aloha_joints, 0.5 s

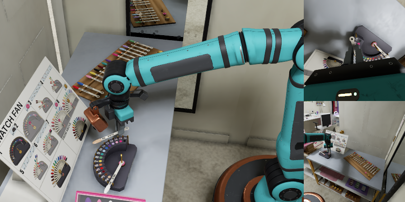R joints 10 4 106 0 70 -35, 676 -105 859, 0 -1 -100, -44 90 -1, 8. Camera 697 738 1729, -11 -74 -66, -99 12 3
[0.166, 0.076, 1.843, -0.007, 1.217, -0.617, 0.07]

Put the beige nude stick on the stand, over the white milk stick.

[0.002, 0.092, 1.835, -0.002, 1.213, -0.903, 0.00]
